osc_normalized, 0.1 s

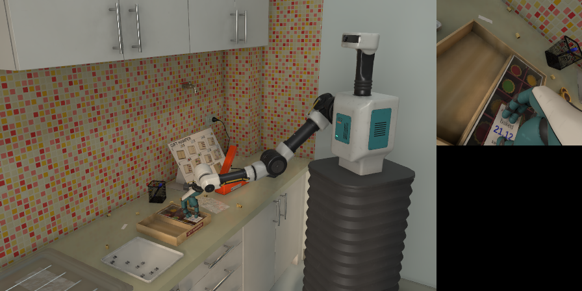R 589 -355 51, -11 18 -98, 51 -83 -21, 27, tips 15 27 124, 24 69 125, 7 69 125, -10 40 66, -21 39 60. Base. Camera 1025 1154 860, -34 -89 -29, -93 36 -2

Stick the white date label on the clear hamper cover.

[-0.024, 0.034, 0.013, 0.000, 0.000, 0.000, 0.38, 0.000, 0.000, 0.000, 0.000, 0.000, 0.000, -0.001, -0.010, 0.000, 0.000, 0.000, 0.000, 0.000, 0.000, 0.000, 0.000, 0.000, 0.000]
